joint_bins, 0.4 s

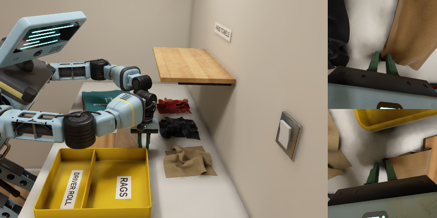R joints 125 20 -87 70 90 -93 -39, 626 -115 19, -1 1 -100, -100 0 1, 20. L joints 126 17 -89 70 91 -92 -37, 620 95 17, -1 1 -100, -100 0 1, 20. Torso joints 274. Base. Camera 562 -1191 661, 12 91 -40, 99 -11 5

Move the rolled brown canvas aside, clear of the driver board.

132 127 131 126 130 122 127 71 132 128 132 127 130 124 127 70 128 128 128 128
